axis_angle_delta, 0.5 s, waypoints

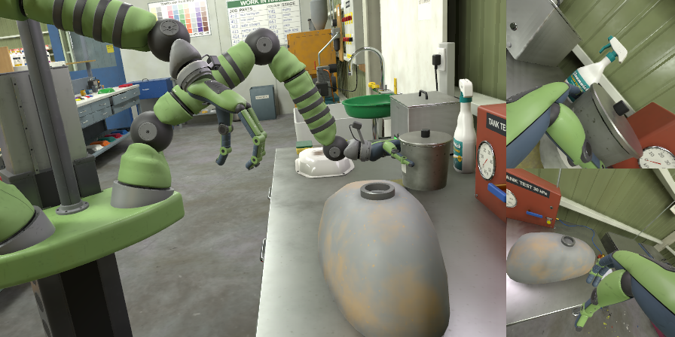R 581 135 1125, 1 2 -100, 99 16 1, 65, tips 15 1 145, 23 81 144, 6 81 144. L 592 777 963, 98 -4 -18, -4 -100 0, 118, tips 13 22 143, 23 -114 142, 5 -114 143. Camera 1218 -343 1331, -75 61 -28, 65 75 -11

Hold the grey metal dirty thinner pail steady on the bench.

right position: -5.7 13.1 0.4; rotation: 0.16 -0.08 0.98 10.2; gripper: 6.6; thumb: 0.0 0.0 0.0; index: 0.0 0.0 0.0; middle: 0.0 0.0 0.0
left position: -6.5 -6.8 1.7; rotation: -0.01 -0.41 -0.91 6.1; gripper: 10.6; thumb: 0.3 -1.7 0.4; index: -0.1 2.8 0.4; middle: 0.1 1.9 0.2
